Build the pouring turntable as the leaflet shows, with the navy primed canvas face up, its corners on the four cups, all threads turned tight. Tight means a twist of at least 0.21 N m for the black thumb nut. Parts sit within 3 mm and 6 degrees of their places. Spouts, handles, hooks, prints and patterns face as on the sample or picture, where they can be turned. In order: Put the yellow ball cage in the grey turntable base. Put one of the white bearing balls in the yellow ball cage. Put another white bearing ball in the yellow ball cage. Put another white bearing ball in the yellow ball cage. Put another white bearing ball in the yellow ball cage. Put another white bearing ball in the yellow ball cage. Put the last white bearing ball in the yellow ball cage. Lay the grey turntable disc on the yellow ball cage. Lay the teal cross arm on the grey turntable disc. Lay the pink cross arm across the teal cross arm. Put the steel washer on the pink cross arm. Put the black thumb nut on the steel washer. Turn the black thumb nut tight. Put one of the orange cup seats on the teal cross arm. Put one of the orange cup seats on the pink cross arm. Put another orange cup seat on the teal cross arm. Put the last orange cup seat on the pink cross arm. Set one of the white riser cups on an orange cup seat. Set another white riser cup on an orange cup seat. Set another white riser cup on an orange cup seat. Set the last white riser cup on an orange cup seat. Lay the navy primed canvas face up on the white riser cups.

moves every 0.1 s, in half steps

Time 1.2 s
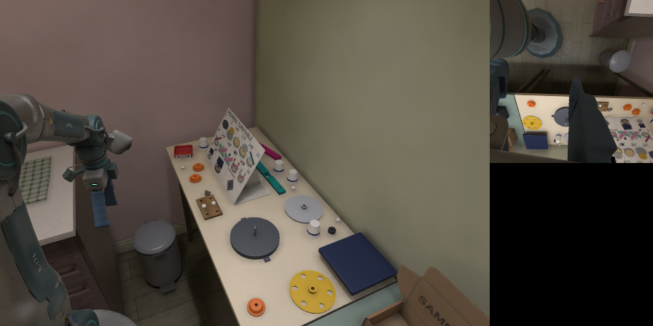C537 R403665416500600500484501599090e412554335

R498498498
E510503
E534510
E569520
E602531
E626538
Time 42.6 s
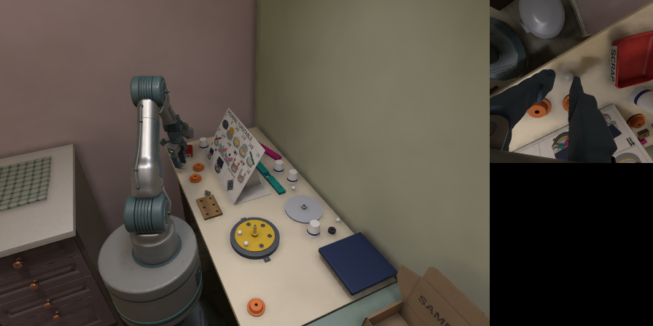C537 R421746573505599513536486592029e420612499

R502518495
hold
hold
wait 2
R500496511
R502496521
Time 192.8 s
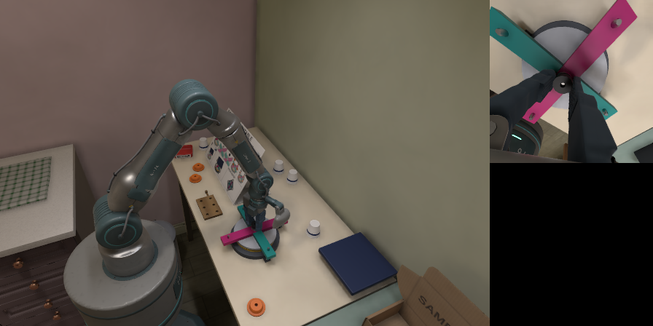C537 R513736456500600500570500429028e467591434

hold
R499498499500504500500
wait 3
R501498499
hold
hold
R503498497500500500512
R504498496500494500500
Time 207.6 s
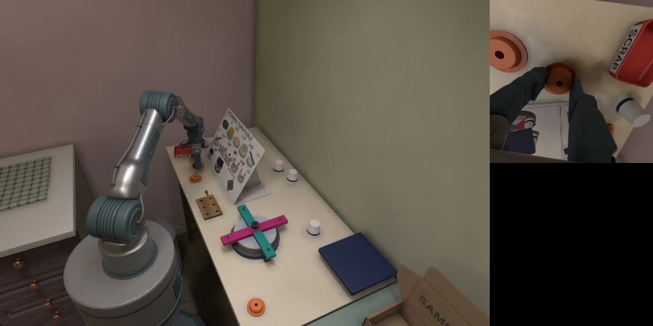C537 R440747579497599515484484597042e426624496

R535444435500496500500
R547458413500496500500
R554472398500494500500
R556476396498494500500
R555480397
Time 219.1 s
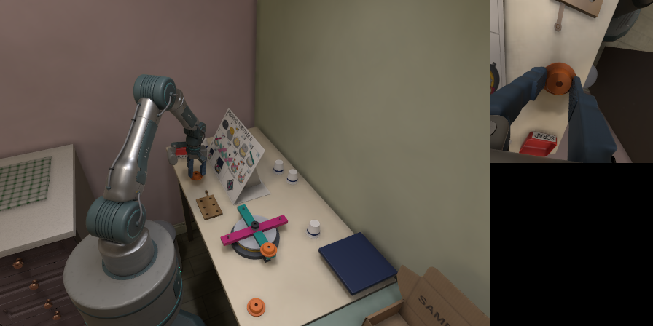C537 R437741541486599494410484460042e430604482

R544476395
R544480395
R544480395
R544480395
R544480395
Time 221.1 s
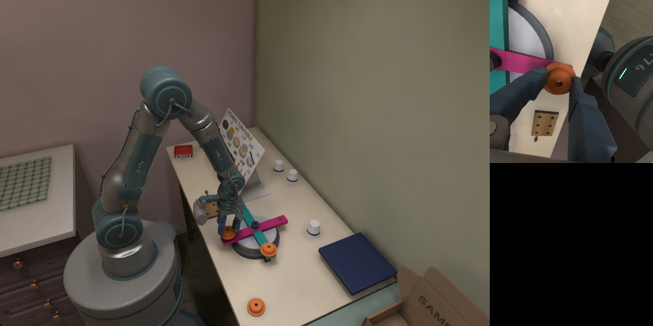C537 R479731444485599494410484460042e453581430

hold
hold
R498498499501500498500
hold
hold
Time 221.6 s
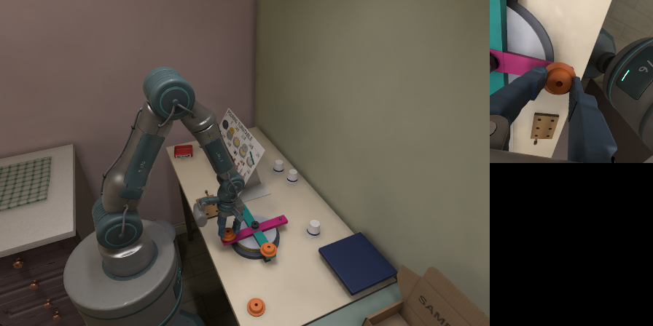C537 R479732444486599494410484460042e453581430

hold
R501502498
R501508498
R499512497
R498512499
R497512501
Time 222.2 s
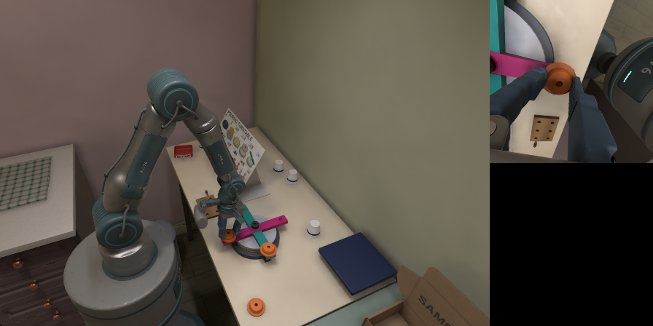C537 R480734444486599494410484460042e456583431

R497514503
R497510501
hold
hold
hold
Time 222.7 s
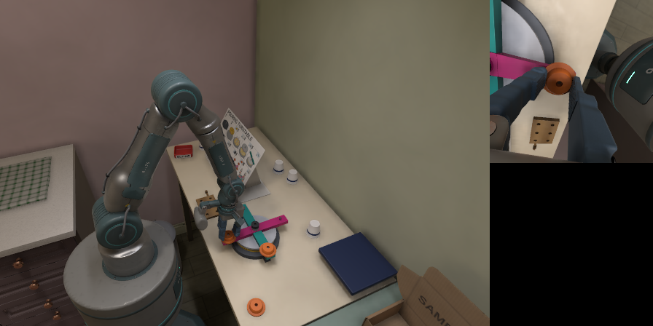C537 R480736445486599494410485460042e457584433

R498500499500500500511
hold
hold
hold
hold
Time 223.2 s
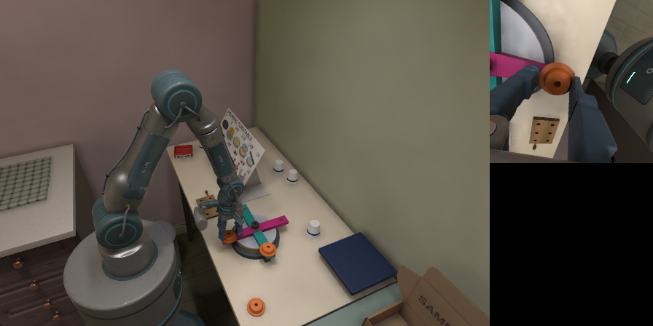C537 R479737445486599494410485460053e457584433

hold
hold
hold
R497490497500500500503
R497480497
R495470498
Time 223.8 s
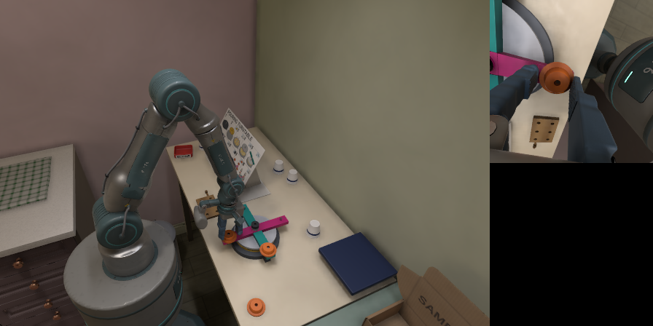C537 R479734445486599494410484460056e456583432

R497462497500502500500
R505456485500512500500
R513456466500524500500
R523472444500532500500
R531494430500534500500
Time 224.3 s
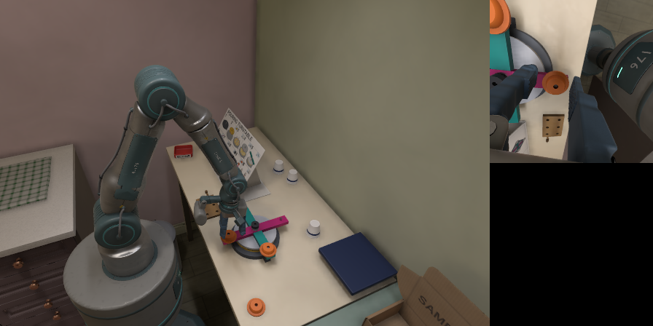C537 R482726439485599496405485473056e450578424

R534512422500536500500
R535518422500536500500
R534520422498536500500
R533522422498536500500
R534522423498536500500
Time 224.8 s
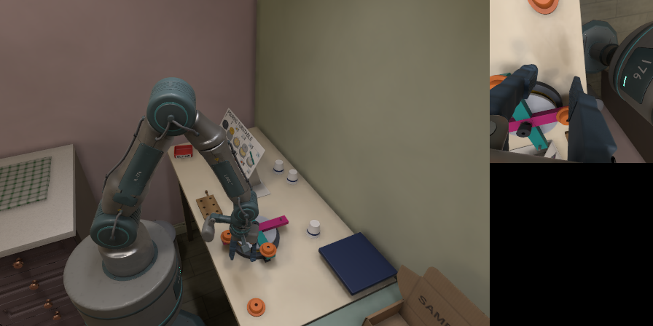C537 R491731418484599502402484507056e459582413

R535522422498536498500
R536520424498536498500
R534522425498536498500
R533526426498538499500
R532530429497536499500
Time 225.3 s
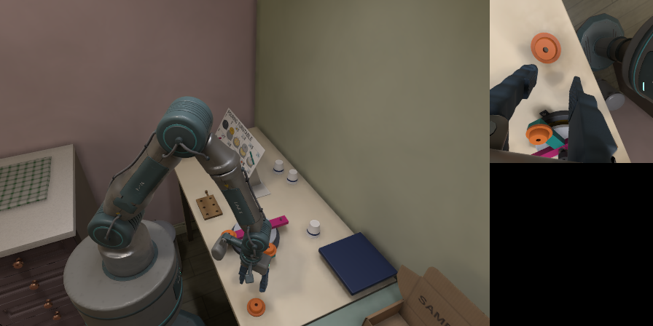C537 R500737400485599506408484536056e468587401

R526538440500534500500
R521544455500530500500
R511544474499524498500
R504534491497516499500
R499518498497508499500
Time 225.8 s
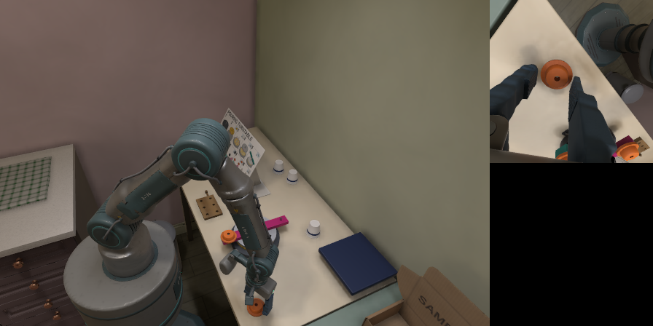C537 R504748390487599509420484557056e476596392

hold
hold
R497498502
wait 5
R497496502
hold
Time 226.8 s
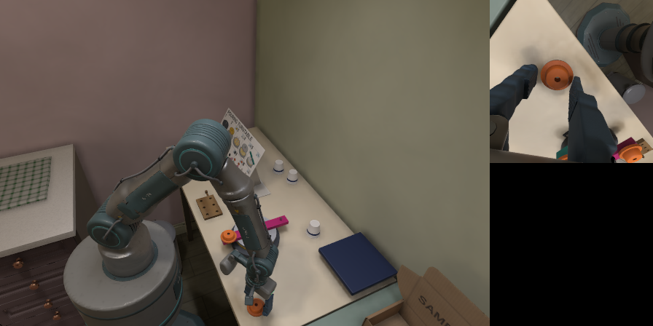C537 R505748390487599509420484558056e477596392

hold
hold
R500508503
R500516503
R498520501
R500514500
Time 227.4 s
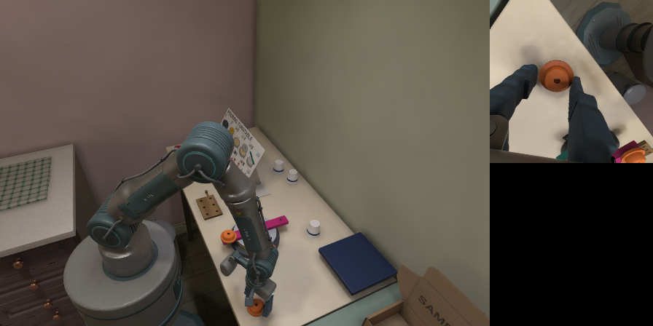C537 R505751390487599509420484557056e479598392

R498508501
hold
hold
hold
R497496500502500499481
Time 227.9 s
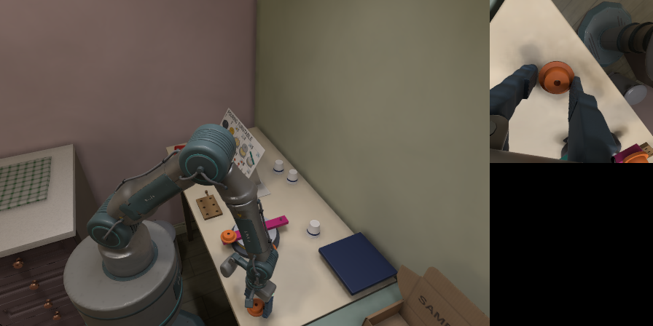C537 R505752390487599509420484558056e480599392

hold
hold
hold
R500498503
hold
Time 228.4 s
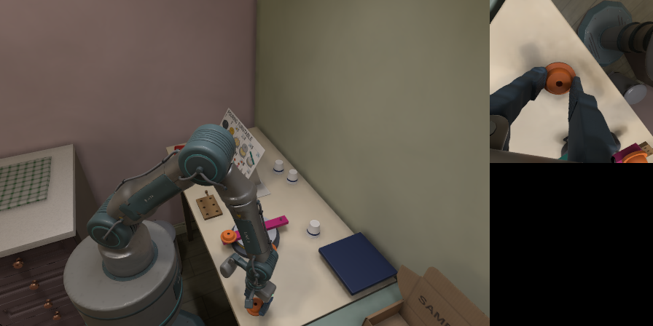C537 R505752390487599510420484557042e480599391

R498498501500500500493
hold
hold
R498484501
R497468502
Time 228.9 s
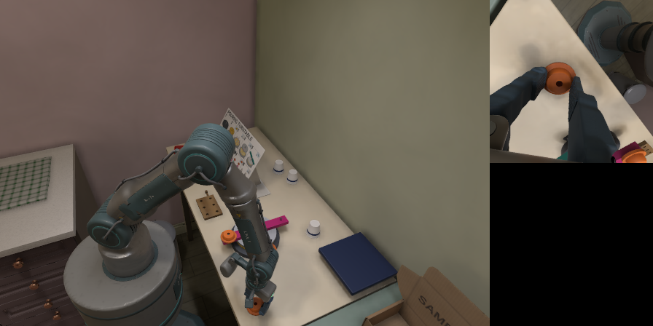C537 R505750390487599510420484557042e479599391

R497442502499506498500
R497422507499510498500
R497406527500512500500
R495408555500514503500
R492432586500514503500
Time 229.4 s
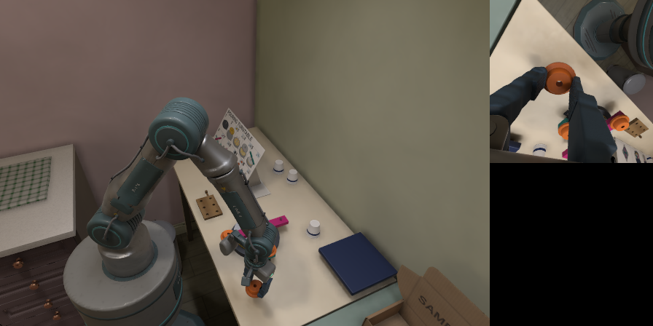C537 R504731397488599510426485565042e465586397

R490460606501514502500
R490480617503516500500
R489488620501516499500
R490490620501516499500
R490492619503514500500
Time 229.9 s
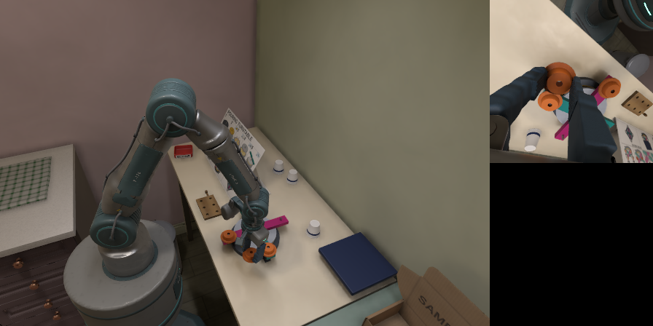C537 R502726427490599510435485575042e459581412

R490492620503514500500
R490492620503516500500
R490492621503516500500
R491492621503516500500
R490492621503514500500
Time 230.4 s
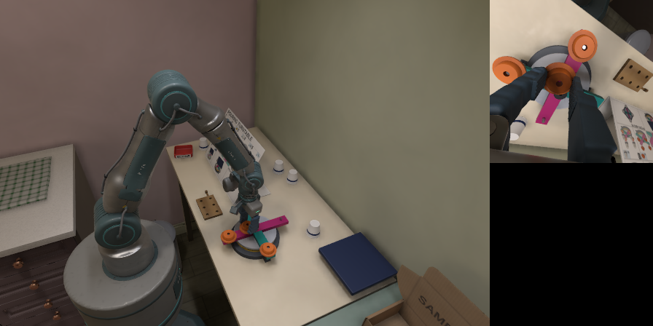C537 R500724457491599512446486583042e456582426

R491492620503514499500
R490494619503516499500
R490498616504516500500
R491512601504514500500
R494526580503512499500
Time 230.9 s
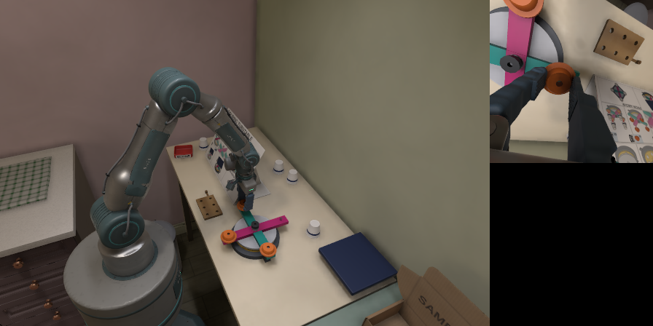C537 R497725485493599513457485589042e455585440

R497536550503508499500
R498536523503506499500
R498522504
R499508497500502500500
hold
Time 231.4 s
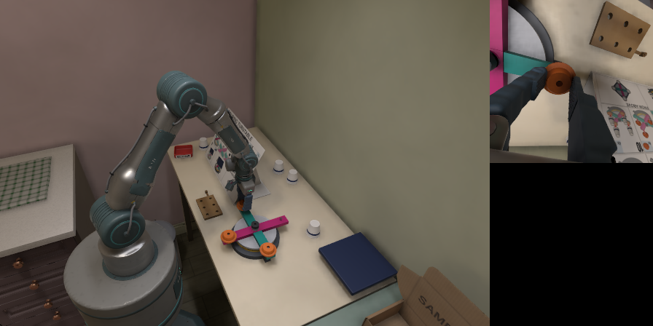C537 R497731490494599514460484590042e458590446

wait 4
R500498496
hold
hold
hold
R497500497
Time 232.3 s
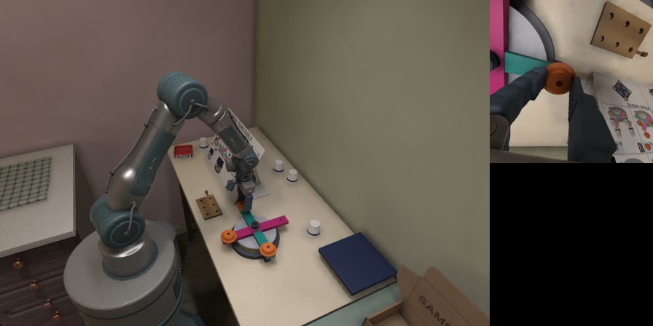C537 R498732489494599514460485590042e458590446

R497504497
R499508497
R499510497
R497514497
R493516495
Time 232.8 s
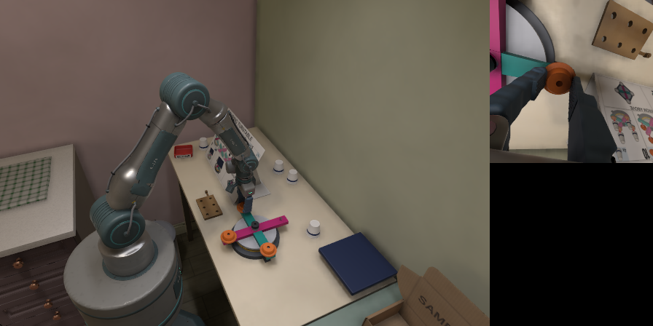C537 R497734489494599514460485590042e459591447

hold
hold
hold
R498498499
hold
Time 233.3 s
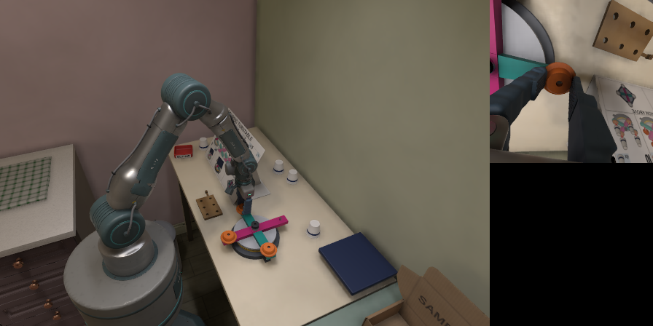C537 R497736489494599514460485590042e460592448

hold
R499498497500500500511
hold
hold
hold
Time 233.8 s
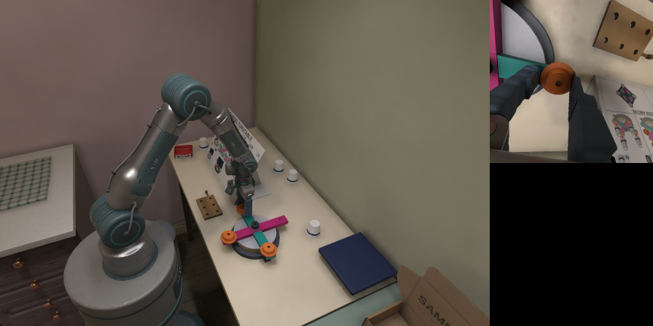C537 R497736489494599514460485590053e460592448

hold
hold
R497490501500500500503
R497482501
R497472501
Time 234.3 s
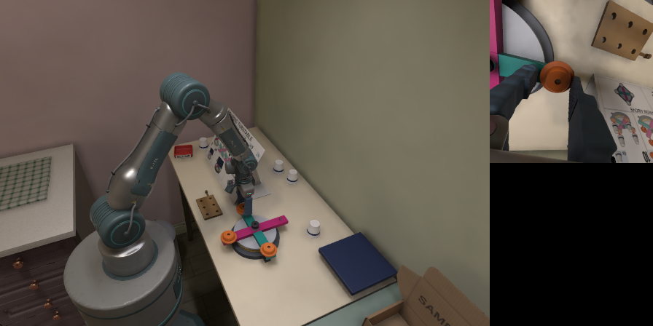C537 R497734489494599514460485590056e459591448

R495464502503502499500
R492448514503512499500
R483440530501524498500
R473444556501534498500
R462456578501538498500
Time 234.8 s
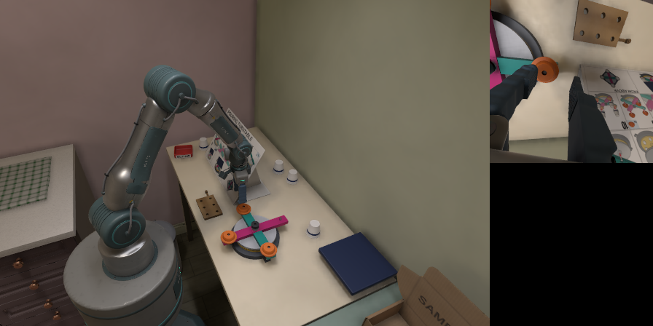C537 R493722498498599516477484596056e451585445

R457468590501540498500
R455474593500540498500
R454476593502540498500
R455476592502540498500
R455476591502540498500
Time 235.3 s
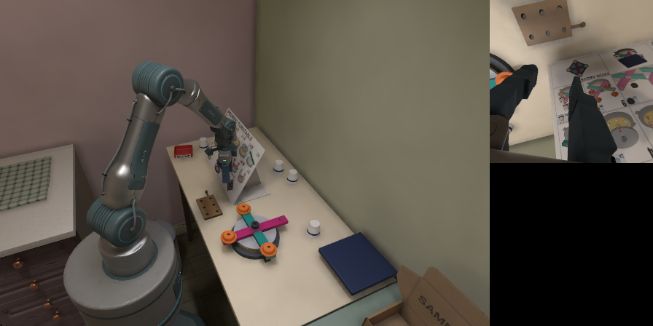C537 R482716522505599515511485598056e441586454

R455476590502540498500
R455478590502542498500
R453478591500542498500
R455476591499540498500
R454476591501540497500
